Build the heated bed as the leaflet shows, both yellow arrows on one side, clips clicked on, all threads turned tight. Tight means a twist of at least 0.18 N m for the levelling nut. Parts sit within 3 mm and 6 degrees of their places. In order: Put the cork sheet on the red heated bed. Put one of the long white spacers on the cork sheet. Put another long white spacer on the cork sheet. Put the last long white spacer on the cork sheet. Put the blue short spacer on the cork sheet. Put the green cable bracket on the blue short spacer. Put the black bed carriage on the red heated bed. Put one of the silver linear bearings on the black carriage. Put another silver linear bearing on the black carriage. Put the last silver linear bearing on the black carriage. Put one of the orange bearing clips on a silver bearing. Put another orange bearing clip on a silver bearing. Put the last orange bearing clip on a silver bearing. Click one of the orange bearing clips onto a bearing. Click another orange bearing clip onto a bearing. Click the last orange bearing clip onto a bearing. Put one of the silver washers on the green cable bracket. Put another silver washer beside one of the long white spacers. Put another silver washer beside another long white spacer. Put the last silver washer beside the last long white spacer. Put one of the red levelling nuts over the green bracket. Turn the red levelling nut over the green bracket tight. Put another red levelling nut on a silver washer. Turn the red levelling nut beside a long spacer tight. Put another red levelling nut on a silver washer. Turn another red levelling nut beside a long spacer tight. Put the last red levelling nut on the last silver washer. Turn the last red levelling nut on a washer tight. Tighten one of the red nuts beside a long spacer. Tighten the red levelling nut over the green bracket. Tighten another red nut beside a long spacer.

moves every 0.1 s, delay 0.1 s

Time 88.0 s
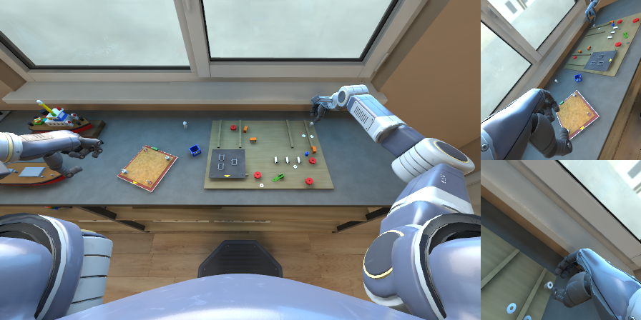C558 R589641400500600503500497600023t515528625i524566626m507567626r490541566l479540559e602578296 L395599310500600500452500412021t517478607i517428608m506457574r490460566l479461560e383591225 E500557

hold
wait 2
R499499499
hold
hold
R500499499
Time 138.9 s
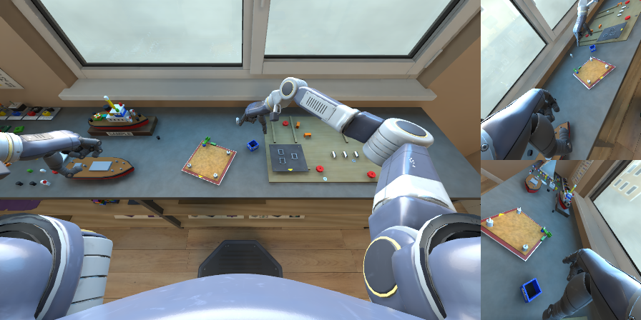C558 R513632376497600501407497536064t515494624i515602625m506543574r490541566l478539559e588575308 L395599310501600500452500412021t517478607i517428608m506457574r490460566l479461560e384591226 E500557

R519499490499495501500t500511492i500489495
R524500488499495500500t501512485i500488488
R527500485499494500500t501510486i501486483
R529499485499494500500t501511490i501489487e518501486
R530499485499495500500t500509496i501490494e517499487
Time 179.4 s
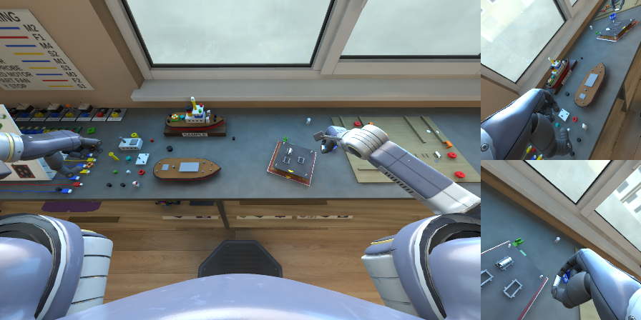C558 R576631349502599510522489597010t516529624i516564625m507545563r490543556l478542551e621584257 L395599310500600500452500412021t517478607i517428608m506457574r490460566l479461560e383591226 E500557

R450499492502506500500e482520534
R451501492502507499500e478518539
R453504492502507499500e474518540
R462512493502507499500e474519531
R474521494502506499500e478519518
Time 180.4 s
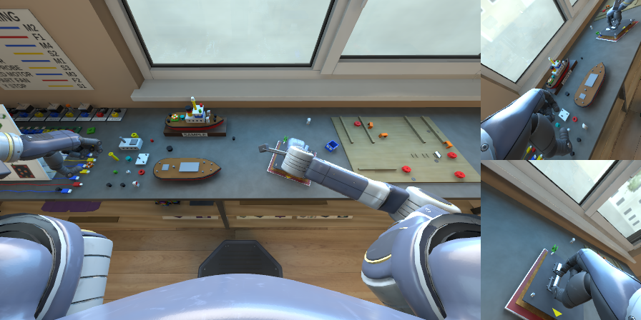C558 R548641344506599515537484591010t516529624i516564625m507545563r490543556l478542551e606598277 L395599310500600500452500412021t517478607i517428608m506457574r490460566l479461560e383592226 E500557

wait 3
R502499499
hold
R502500499
R501500499
hold
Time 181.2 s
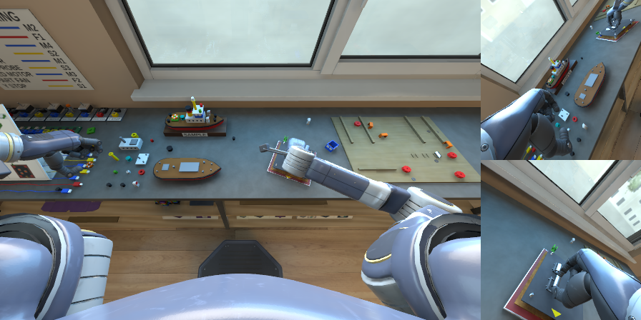C558 R549641344506599514537484592010t516529624i516564625m507545563r490543556l478542551e606598276 L395599310501600500452500412021t517478607i517428608m506457574r490460566l479461560e384592226 E500557

R500500499501501500500
R501501500
R502502501
R502503500
R501504499
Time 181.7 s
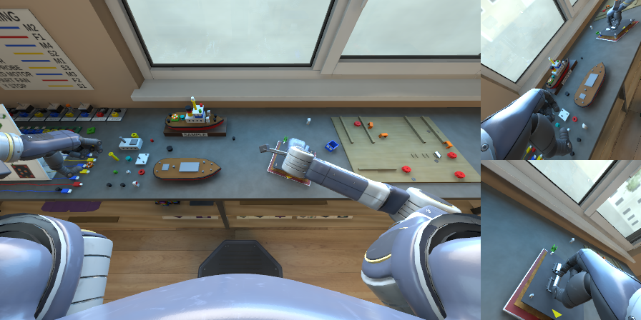C558 R549642345506599515538484591010t516529624i516564625m507545563r490543556l478542551e606599276 L395599310501600500452500412021t517478607i517428608m506457574r490460566l479461560e384592226 E500557

R501505499
R500505499
hold
R499501497499500501500
R500500498496500502500
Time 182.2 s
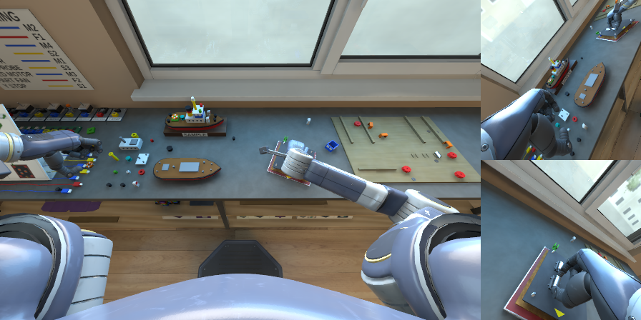C558 R549644345506599515538484591010t516529624i516564625m507545563r490543556l478542551e606600276 L395599310500600500452500412021t517478607i517428608m506457574r490460566l479461560e384592226 E500557

R502501501492500503500
R502501502491500503500
R501501501493500503500
R501500500
R501500500499500501500
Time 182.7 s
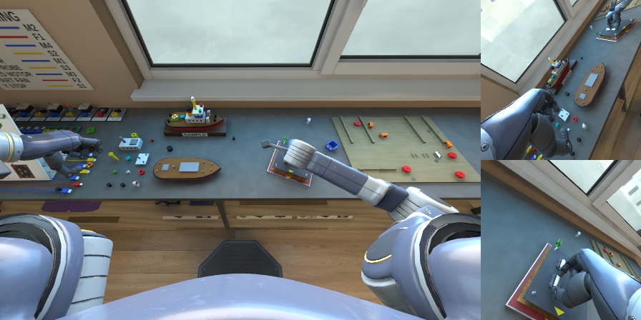C558 R549645345502600503538497592010t516529624i516564625m507545563r490543556l478542551e605599277 L395599310500600500452500412021t517478607i517428608m506457574r490460566l479461560e384592226 E500557

hold
hold
Rt500508498i500492498
Rt500503499i500497499
Rt500499500i500501500
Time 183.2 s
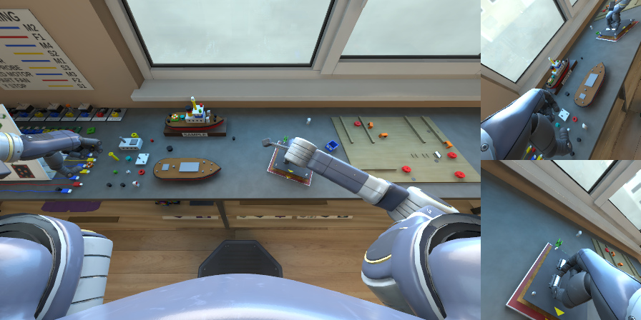C558 R549645345501600502538498592010t516529624i515564625m507545563r490543556l478542551e605599277 L395599310501600500452500412021t517478607i517428608m506457574r490460566l479461560e384592226 E500557

Rt500498500i501502500
Rt500497500i500503500
Ri500502500
Ri500502500m500500501r500500501l500500501
Rt500498500i500502500m500499505r500498504l500499504
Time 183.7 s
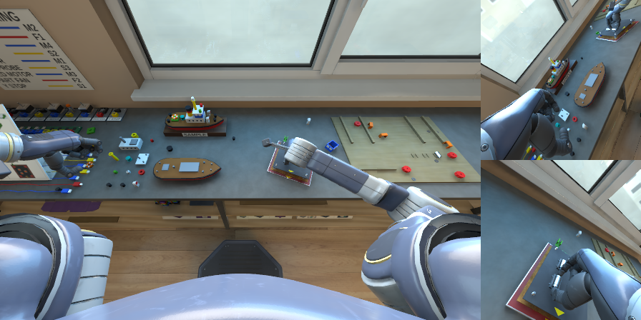C558 R549645345501600502538498592015t516526624i516567625m507545563r490543556l478542551e605599277 L395599310500600500452500412021t517478607i517428608m506457574r490460566l479461560e384592226 E500557

Rm500500506r500499503l501497504
Rm500500506r500498506l500499504
Ri499501500m499500506
Rm499499505r500500504l500500502
Rm500500502r500500502l501500502
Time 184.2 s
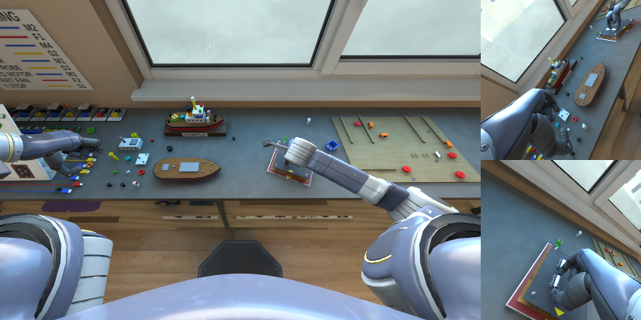C558 R549645345501600502538498592017t516524624i515569625m506544572r490540563l478540556e605599277 L395599310500600500452500412021t517478607i517428608m506457574r490460566l479461560e384592226 E500557

R500498499m500500502r500500502
R500489499r500500502l501500502e502493505
R501478499r500500502
R501472499
R500472499l500499501
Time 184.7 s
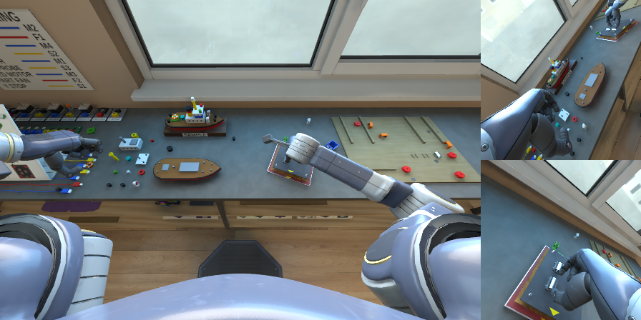C558 R549639345501600502538498592017t516524624i515570625m506543574r490540566l479540558e606597278 L395599310500600500452500412021t517478607i517428608m506457574r490460566l479461560e384592226 E500557

R500481499
hold
hold
hold
hold
B500499500
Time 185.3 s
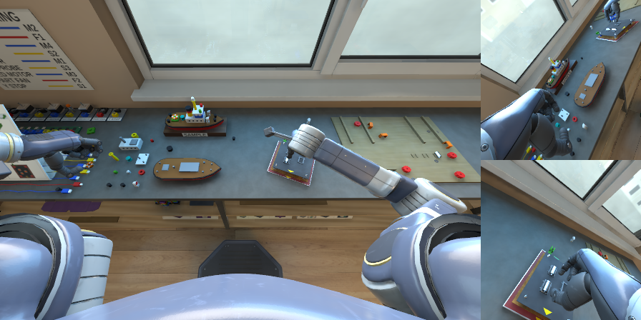C558 R549633345501600502538498592017t516524624i515570625m506543574r490540566l478539559e606595281 L395599310501600500452500412021t517478607i517428608m506457574r490460566l479461560e384592226 E500557

B500495500
B500487500
B500477500
B500466501
B500457501
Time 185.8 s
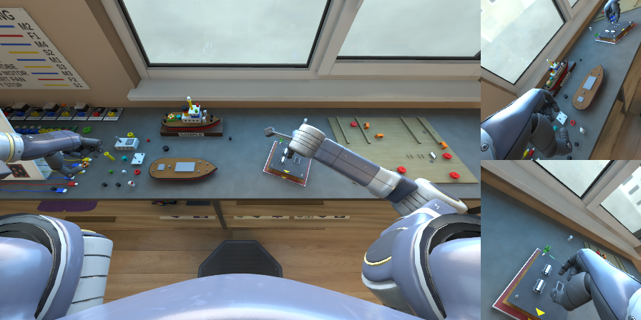C558 R550632345501600502538498592017t516524624i515570625m506543574r490540566l478539559e606595280 L396600310501600500452500412021t517478607i517428608m506457574r490460566l479461560e383592226 E500557

B499450501
B499444500
B500439501
B500436501
B499434501
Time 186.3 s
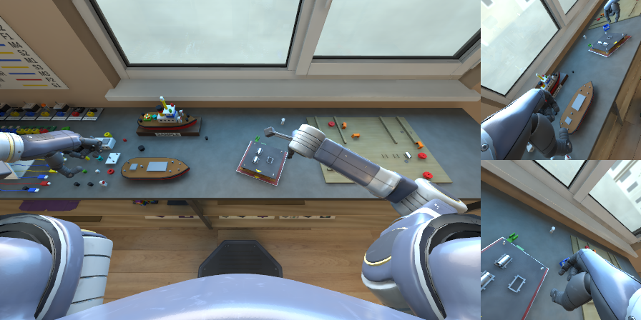C558 R549633345501600502538498592017t516524624i515570625m506543574r490540566l478539559e607595280 L395599310501600500452500412021t517478607i517428608m506457574r490460566l479461560e384592226 E500557

B499432501
B500433501
B500436501
B500441500
B500446500
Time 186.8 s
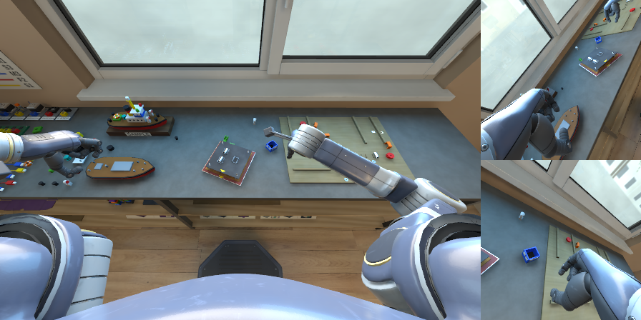C558 R548633345501600502538498592017t516524624i515570625m506543574r490540566l478539559e605595281 L394599310500600500452500412021t517478607i517428608m506457574r490460566l479461560e383592226 E500557

B499452501
B499460501
B500469500
B500479500
B500489500
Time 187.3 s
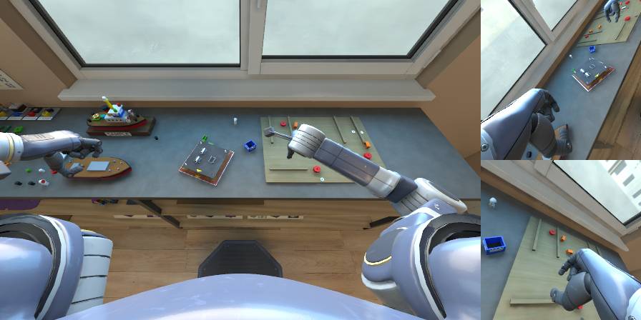C558 R548633345500600502538498592017t516524624i515570625m506543574r490540566l478539559e605595281 L394599310500600500452500412021t517478607i517428608m506457574r490460566l479461560e382592226 E500557

hold
hold
hold
hold
hold
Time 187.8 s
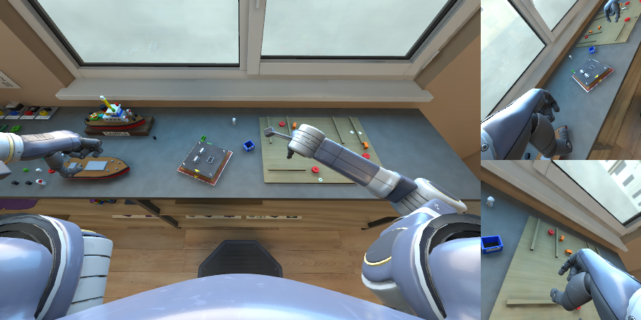C558 R549632345501600502538498592017t516524624i515570625m506543574r490540566l478539559e607595280 L395599310501600500452500412021t517478607i517428608m506457574r490460566l479461560e384592226 E500557

R513500500500497500500
R524500502500495500500t499499500i500501500
R536499503500494500500
R544499504500493500500e523488465
R549500505500493500500e522485464
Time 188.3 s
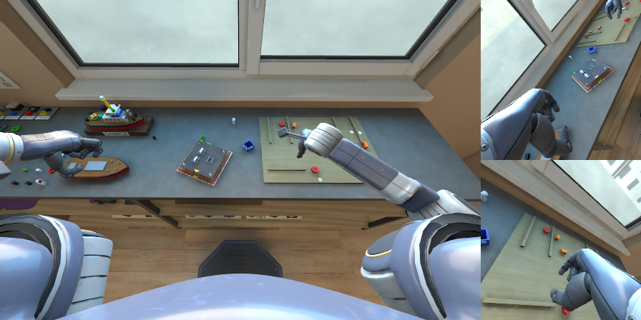C558 R561633346501600502531498595018t515524624i515571625m506543574r490540566l478539559e612593272 L395599310501600500452500412021t517478607i517428608m506457574r490460566l479461560e384592226 E500557

R550500506500494501500e518486466
R550499506501494501500e514487469
R550499505501494500500e511486473
R550499505500493500500
R550500505500493500500
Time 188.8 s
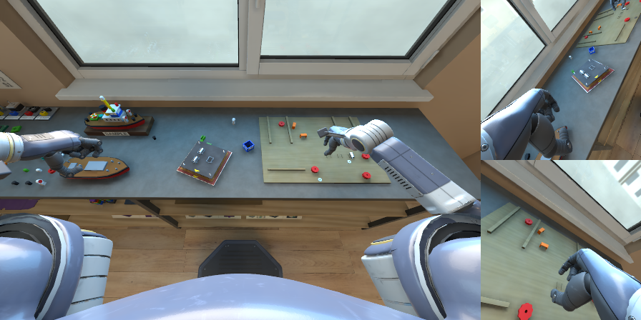C558 R590633350500600502518498598019t515523624i515571625m506543574r490540566l478539559e622584253 L395599310500600500452500412021t517478607i517428608m506457574r490460566l479461560e383592226 E500557

R550500506500494500500
R550500506501494500500e505488492
R549500505501493500500
R547503504500493499500
R538512504500494499500
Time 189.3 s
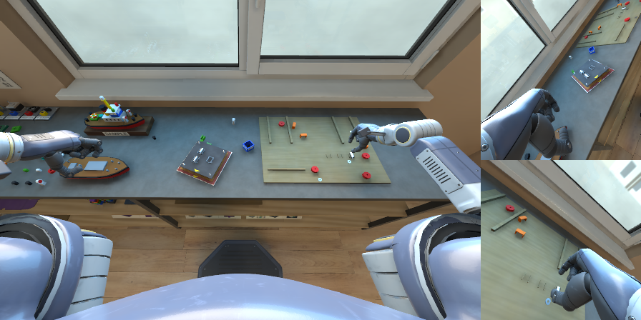C558 R617633353500600502506498600019t515523624i515571625m506543574r490540566l478539559e624579249 L395599310500600500452500412021t517478607i517428608m506457574r490460566l479461560e383592226 E500557

R526520503500494500500
R513521501500496500500
R504516499
R499509499
hold
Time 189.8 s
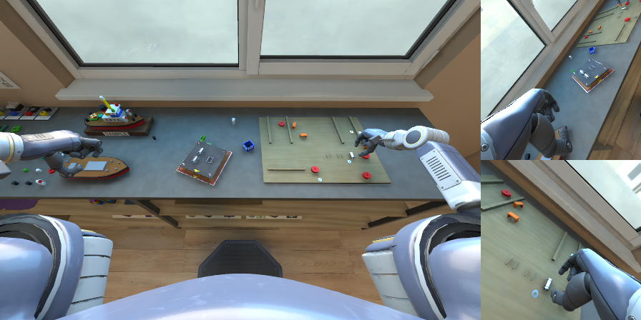C558 R624642354499600502500498600019t515523624i515571625m506543574r490540566l478539559e622583250 L395599310500600500452500412021t517478607i517428608m506457574r490460566l479461560e383592226 E500557

hold
hold
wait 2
R498499499
hold
hold
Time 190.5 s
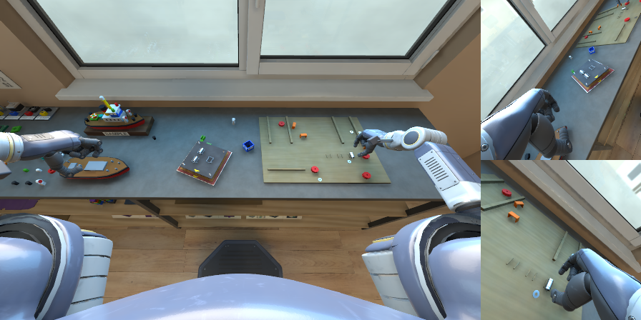C558 R624642355500600502500498600019t515523624i515571625m506543574r490540566l478539559e622584250 L395599310500600500452500412021t517478607i517428608m506457574r490460566l479461560e383592226 E500557

R500500499500499500500
Re501497500
R499499499
hold
R500500499
